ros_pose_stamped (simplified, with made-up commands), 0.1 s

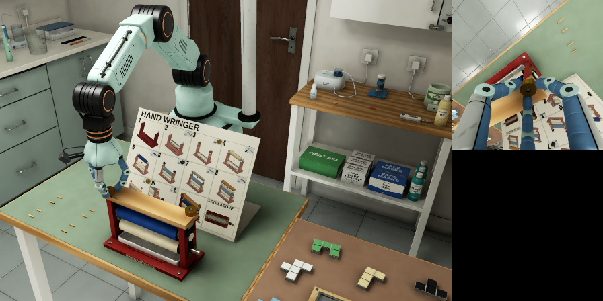R 597 135 180, 0 0 -100, -91 -41 0, 28, tips 0 -21 147, 19 12 146, -20 11 147. Base. Camera 1246 833 816, -76 -41 -50, -48 88 1
pose: {position: {x: 0.5968, y: 0.1349, z: 0.1803}, orientation: {x: 0.840, y: -0.543, z: -0.003, w: 0.000}}
gripper: {position: 0.0279}
thumb: {thumb_x: 0.0000, thumb_y: -0.0207, thumb_z: 0.1465}
index: {index_x: 0.0191, index_y: 0.0117, index_z: 0.1463}
middle: {middle_x: -0.0197, middle_y: 0.0113, middle_z: 0.1465}
base: {forward: 0.0000, left: 0.0000, turn_left: 0.000}

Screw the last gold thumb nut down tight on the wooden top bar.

pose: {position: {x: 0.5967, y: 0.1349, z: 0.1801}, orientation: {x: 0.870, y: -0.492, z: -0.003, w: 0.000}}
gripper: {position: 0.0322}
thumb: {thumb_x: 0.0000, thumb_y: -0.0238, thumb_z: 0.1465}
index: {index_x: 0.0206, index_y: 0.0127, index_z: 0.1464}
middle: {middle_x: -0.0212, middle_y: 0.0121, middle_z: 0.1465}
base: {forward: -0.0001, left: 0.0000, turn_left: 0.000}
